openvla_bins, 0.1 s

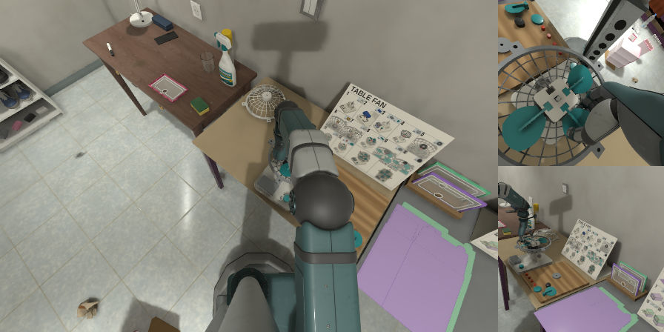R 146 -61 827, 29 -5 96, -38 91 16, 34, tips 15 22 124, 21 70 125, 4 71 125. Base. Head 90 65. Camera 884, 0 -42 -91

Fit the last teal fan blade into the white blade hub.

126 131 125 128 128 127 92 128 128 128 128 128 128 128 128 128 128 128 128 128 128
